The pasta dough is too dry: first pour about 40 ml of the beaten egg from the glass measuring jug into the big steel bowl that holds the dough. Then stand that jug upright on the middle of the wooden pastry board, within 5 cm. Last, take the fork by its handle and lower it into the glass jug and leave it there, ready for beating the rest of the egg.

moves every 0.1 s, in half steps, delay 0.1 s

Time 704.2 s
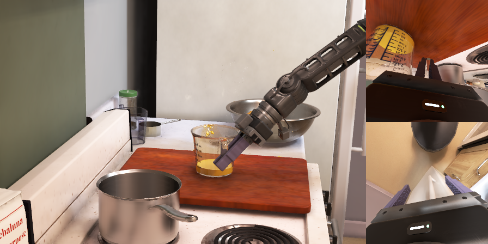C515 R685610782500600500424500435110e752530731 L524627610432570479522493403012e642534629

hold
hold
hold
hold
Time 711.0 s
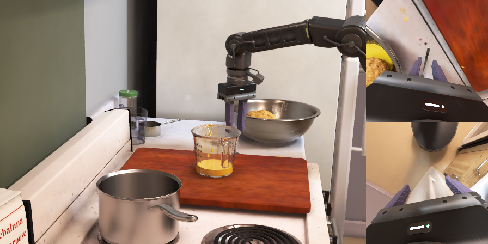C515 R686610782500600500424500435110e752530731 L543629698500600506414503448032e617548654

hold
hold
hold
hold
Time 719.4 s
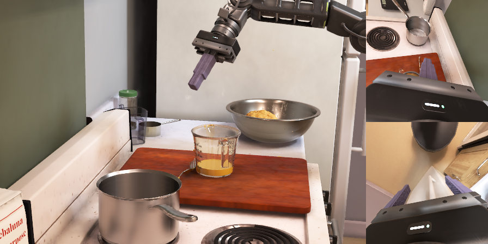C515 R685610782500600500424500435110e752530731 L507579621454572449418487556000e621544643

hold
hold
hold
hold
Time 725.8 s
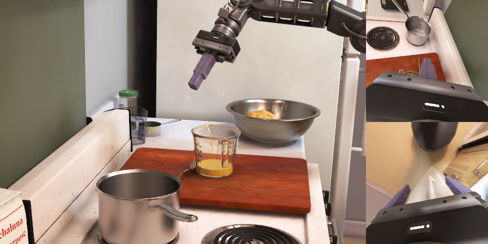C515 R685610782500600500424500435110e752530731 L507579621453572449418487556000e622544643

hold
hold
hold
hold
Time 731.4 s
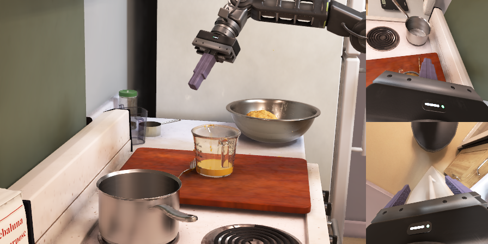C515 R685610782500600500424500435110e752530731 L507579621453572449418487556000e621544643

hold
hold
hold
hold
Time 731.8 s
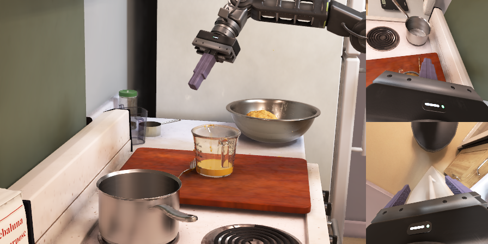C515 R685610782500600500424500435110e752530731 L507579621453572449418487556000e621544643

hold
hold
hold
hold
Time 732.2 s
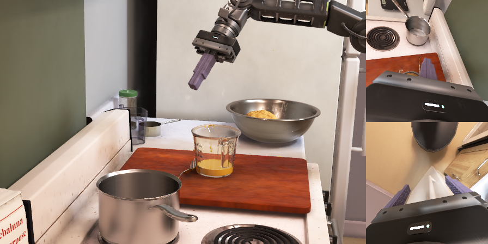C515 R685610782500600500424500435110e752530731 L507579621453572449418487556000e621544643

hold
hold
hold
L501502494504500499515
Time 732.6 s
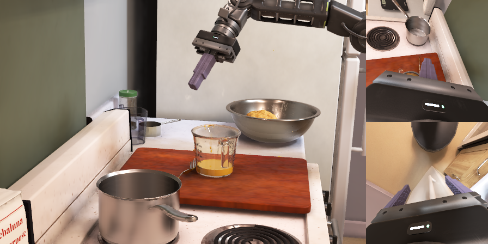C515 R685610782500600500424500435110e752530731 L507579621453572449418487556000e622544643

L500510490508500500500
L498524483515498499500
L496534476523498497500
L493544469530498497500
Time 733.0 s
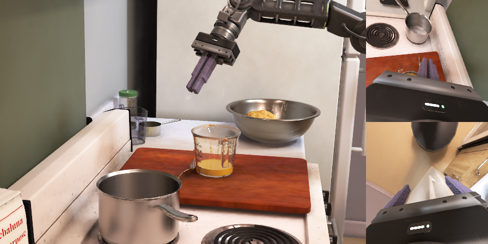C515 R686610782500600500424500435110e752530731 L507583618455577455418483554014e620546640

L492550465533498498500
L492556465535496498500
L494560468536496496500
L495568472536498496500
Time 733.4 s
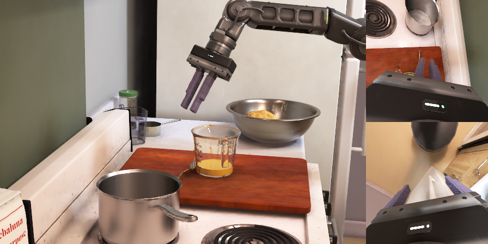C515 R685610782500600500424500435110e752530731 L504595611457587475416472546015e616551634

L496574476537498499500
L497578481535496498500
L498580485533498498500
L499570487529498499500
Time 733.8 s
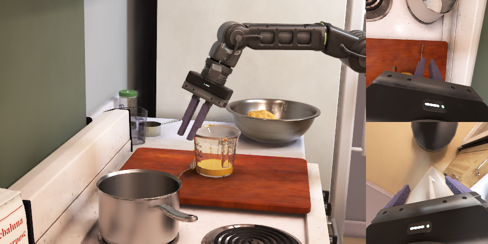C515 R685610782500600500424500435110e752530731 L503612606460592498414463535015e612558626

L500554490523498497500
L501534494515498499500
L501522496508500500500
hold
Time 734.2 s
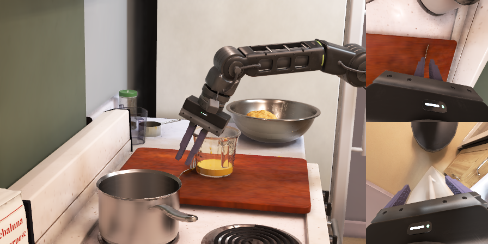C515 R685610782500600500424500435110e752530731 L502623604461591511413459528015e609563621

hold
hold
hold
hold
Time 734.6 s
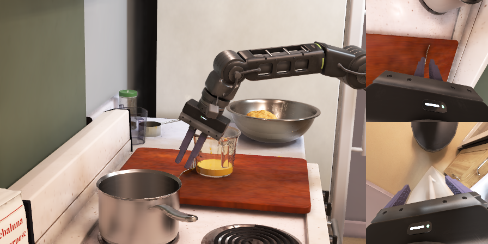C515 R685610782500600500424500435110e752530731 L502624604461591512413459528015e609564621

hold
L504498501
hold
hold
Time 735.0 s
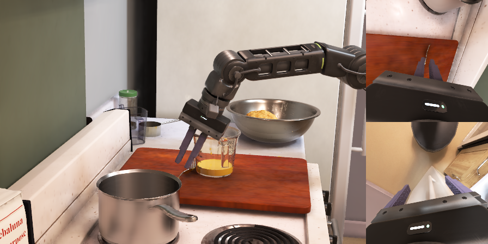C515 R685610782500600500424500435110e752530731 L502624604461591512413459528015e609564621

L502498500
hold
hold
hold
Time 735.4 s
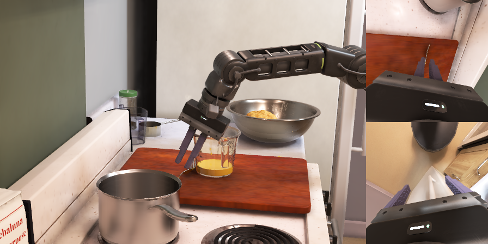C515 R685610782500600500424500435110e752530731 L502624604461591512413459528015e609564621

hold
hold
hold
hold
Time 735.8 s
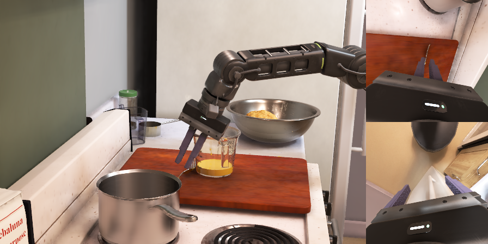C515 R685610782500600500424500435110e752530731 L502624604461591512413459528015e609564621

hold
hold
hold
hold
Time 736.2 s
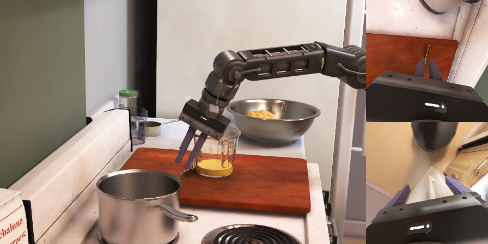C515 R685610782500600500424500435110e752530731 L502624604461591512413459528015e609564621

hold
hold
hold
hold
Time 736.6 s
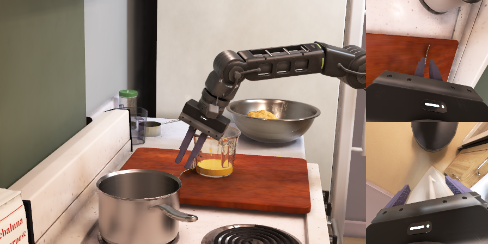C515 R685610782500600500424500435110e752530731 L502624604461591512413459528015e609564621

hold
hold
hold
hold
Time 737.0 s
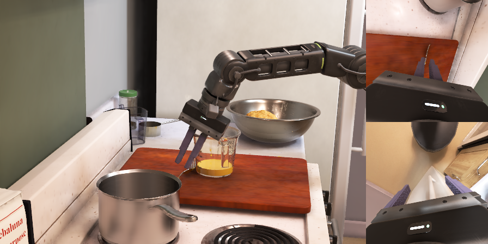C515 R685610782500600500424500435110e752530731 L502624604461591512413459528015e609564621

hold
hold
hold
hold
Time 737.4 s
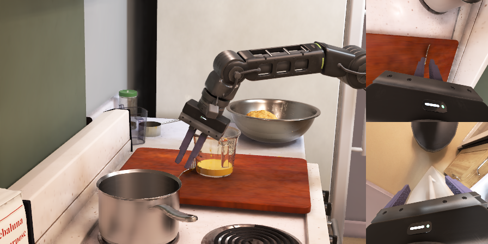C515 R685610782500600500424500435110e752530731 L502624604461591512413459528015e609564621

hold
hold
hold
hold
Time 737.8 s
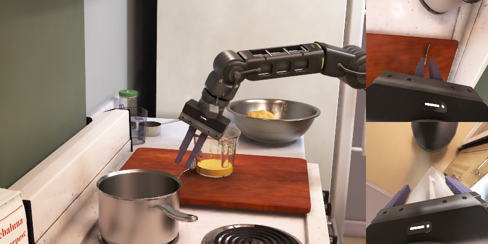C515 R685610782500600500424500435110e752530731 L502624604461591512413459528015e609564621

hold
hold
hold
hold
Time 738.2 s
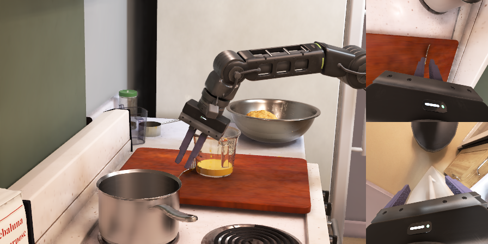C515 R685610782500600500424500435110e752530731 L502624604461591512413459528015e609564621

hold
hold
hold
hold
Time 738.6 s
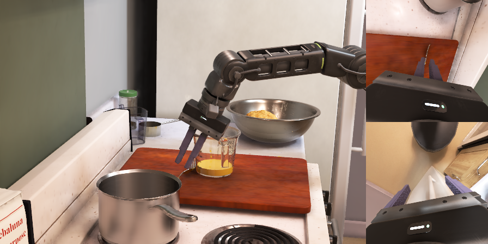C515 R685610782500600500424500435110e752530731 L502624604461591512413459528015e609564621

hold
hold
hold
hold
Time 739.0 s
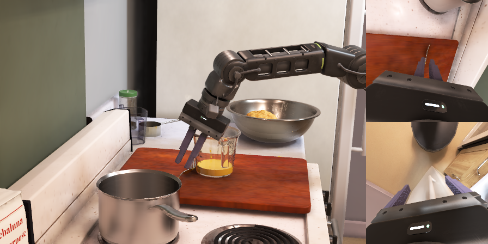C515 R685610782500600500424500435110e752530731 L502624604461591512413459528015e609564621

hold
L500504500
L498512501
L491526504
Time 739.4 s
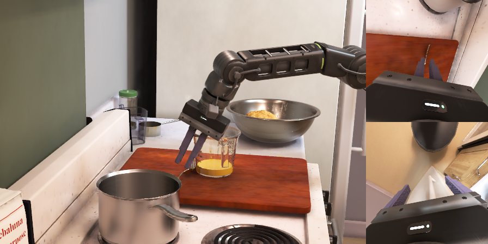C515 R685610782500600500424500435110e752530731 L502625604461591512413459528015e609564621

L484538504
L483540504500498500500
L487536503
L491526502
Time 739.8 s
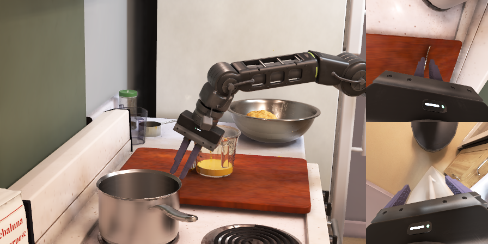C515 R685610782500600500424500435110e752530731 L498633605461591512413460528015e605571621

L494518501500500500485
L498510501
L500506502
L500502500
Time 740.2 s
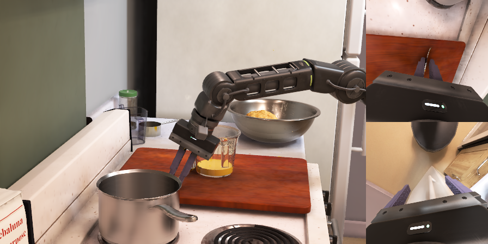C515 R685610782500600500424500435110e752530731 L496637606462592512413460527015e604573621

L500502500
hold
hold
hold
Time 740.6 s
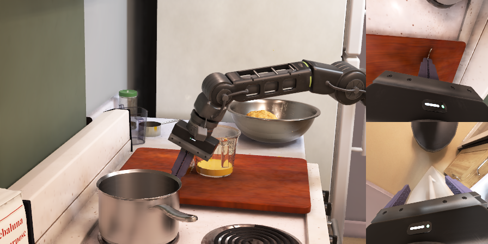C515 R685610782500600500424500435110e752530731 L496638606462592512413460527002e603574621

hold
L500492500500500502500
L498484500497500503500
L491464502493502504500
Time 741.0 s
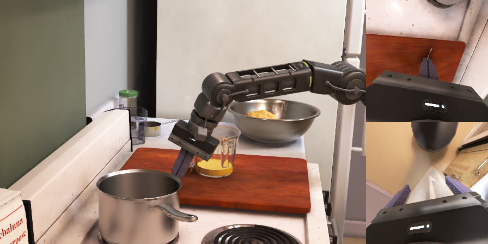C515 R685610782500600500424500435110e752530731 L495637606461591512413459528002e604573622

L487448503490502506500
L483438504488500507500
L482430500485500511500
L485422501481502512500
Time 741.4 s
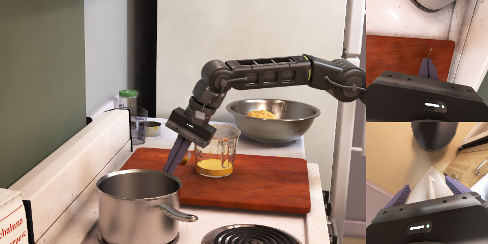C515 R685610782500600500424500435110e752530731 L492626606456590504415457532002e603572625

L490414500476502513500
L494408499473502516500
L498404500471502520500
L504402499469502519500
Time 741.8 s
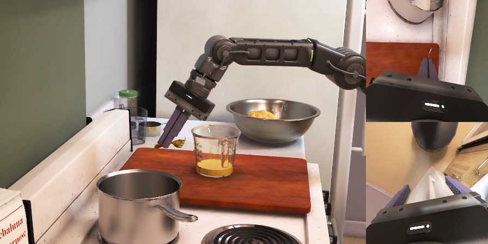C515 R685610782500600500424500435110e752530731 L489608606447584489421455541002e609559631

L510404502467502519500
L519412505467502519500
L530422505469502519500
L544434505469502519500
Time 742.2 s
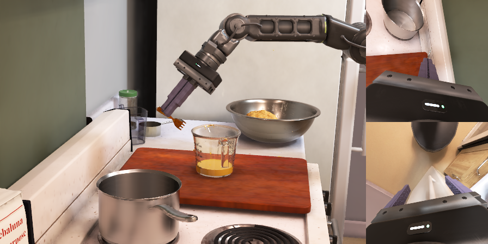C515 R685610782500600500424500435110e752530731 L491588607435570471428456554002e622545635

L558444506467502519500
L568456508467502517500
L570468509471502516500
L562478507476502515500
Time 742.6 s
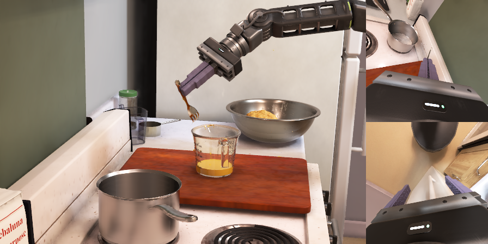C515 R686610782500600500424500435110e752530731 L504577609426552457435461565002e641534631

L550482506481502512500
L534486504486500507500
L520490503491500504500
L510496500
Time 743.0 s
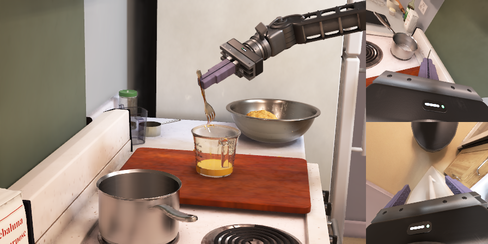C515 R686610782500600500424500435110e752530731 L513574610421540453439465571002e649533627

hold
hold
hold
hold
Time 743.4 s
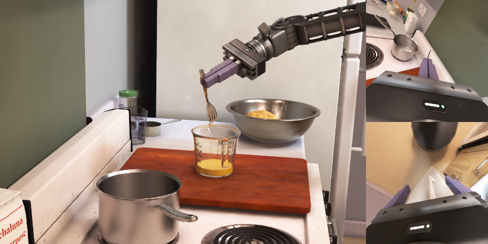C515 R686610782500600500424500435110e752530731 L514574610421539452439465571002e649533627

L503498497
hold
hold
L504500499
